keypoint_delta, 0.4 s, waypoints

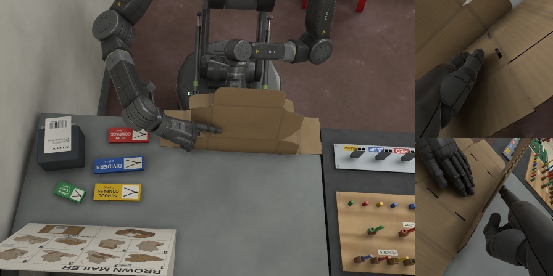R -34 1098 483, 4 100 -6, 100 -3 4, 0, tips 26 83 88, 30 150 88, 6 40 64, -9 38 59, -21 37 54. L 104 1209 629, -1 96 -27, 5 27 96, 30, tips 55 -104 74, 27 -143 97, 4 -155 101, -18 -145 98, -40 -122 85. Base. Camera 1920, 3 91 41, 100 -3 0

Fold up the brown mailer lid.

R536509549444492522443501516t500500500i493497505m500500500r500500500l501500501 L500506497501498497502509525t500500500i501504504m500507508r501504505l500499500 B500500500
